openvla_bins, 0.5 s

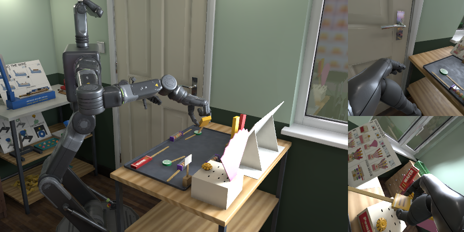R 123 23 1351, 29 93 24, 95 -30 1, 20, tips 17 21 124, 15 68 125, 7 43 67, -10 42 60, -22 41 55. L -132 -72 2045, 52 83 -19, -74 32 -60, 96, tips 15 12 123, 21 -106 124, 4 -106 125, -13 -107 122, -28 -104 102. Base. Camera 789, 2 -94 -35

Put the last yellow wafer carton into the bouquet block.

156 117 78 86 88 86 14 128 130 128 128 127 128 128 129 127 128 128 128 129 128 127 128 128 128 128 128 128 255 128 128 128 128 128 128 128 128 128 128 128 128 128 128 128 128 128 128
